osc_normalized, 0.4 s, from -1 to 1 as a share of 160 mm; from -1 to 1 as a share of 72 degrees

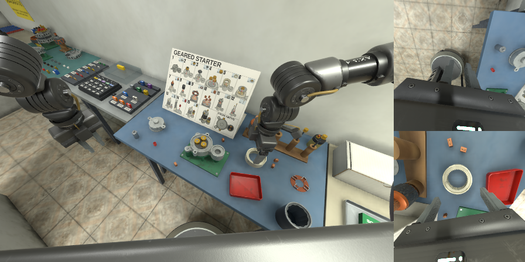R 411 -243 78, 1 0 -100, -99 13 0, 94. L 420 320 142, 0 0 -100, 72 -69 0, 26. Base. Camera 126 -5 562, 62 -4 -78, -6 -100 0

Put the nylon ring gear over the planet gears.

[-0.020, -0.109, -0.153, 0.000, 0.000, 0.000, -0.71, 0.000, 0.000, 0.000, 0.000, 0.000, 0.000, 0.53, 0.000, 0.000, 0.000]
